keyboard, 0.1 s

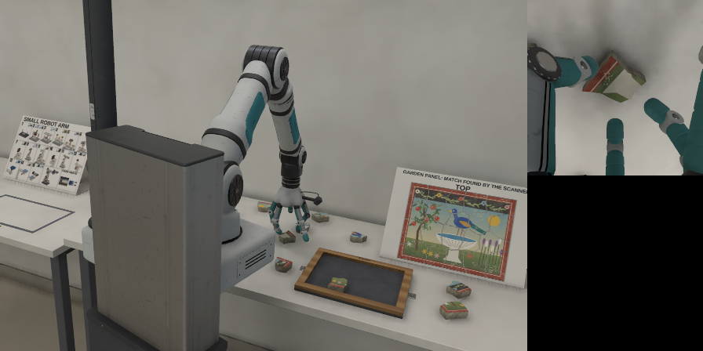R 117 695 1461, 0 100 0, -99 0 -17, 59, tips 0 -37 147, 110 -35 132, 22 30 147, -22 30 147, -110 -35 132. Base. Camera 746, 2 33 94, 100 -5 0

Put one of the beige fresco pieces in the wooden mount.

> f9
